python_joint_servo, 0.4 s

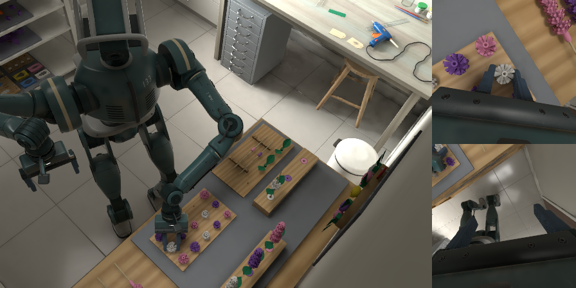R joints -2 122 30 117 -49 97 -141, 313 -314 385, 0 0 -100, 0 -100 0, 110. L joints 80 9 -107 83 -128 53 64, 535 -66 39, 47 -25 -84, -47 -88 0, 33. Torso joints 377. Base. Camera 980 -279 1369, -46 35 -82, 51 85 8
right.servo_j([-0.026, 2.128, 0.526, 2.037, -0.852, 1.693, -2.468])
right.gripper.move(0.110)
left.servo_j([1.403, 0.153, -1.859, 1.451, -2.237, 0.920, 1.116])
left.gripper.move(0.033)
torso.move(0.377)
base.move(0.000, 0.000, 0.000)

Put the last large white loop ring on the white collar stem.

right.servo_j([-0.027, 2.127, 0.525, 2.041, -0.855, 1.690, -2.466])
left.servo_j([1.483, 0.195, -1.842, 1.533, -2.172, 0.962, 1.110])
left.gripper.move(0.030)
torso.move(0.378)
